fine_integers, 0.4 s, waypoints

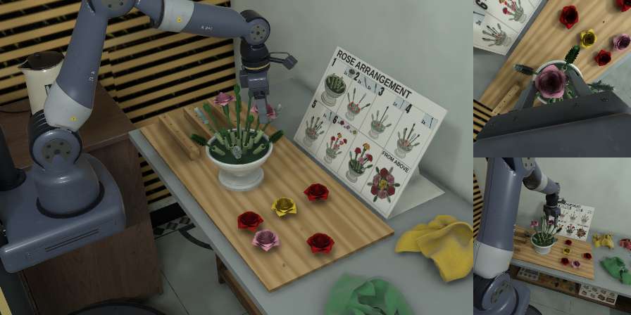R 559 -83 1043, 6 -5 -100, -50 -87 2, 67. Base. Camera -77 -1223 1841, 35 73 -58, 88 -47 -6
55905,-8344,104270,29984,-7977,1173,6680,0,0,0

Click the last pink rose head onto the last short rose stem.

56816,-8919,107112,30019,-7846,1167,7580,5,3,0
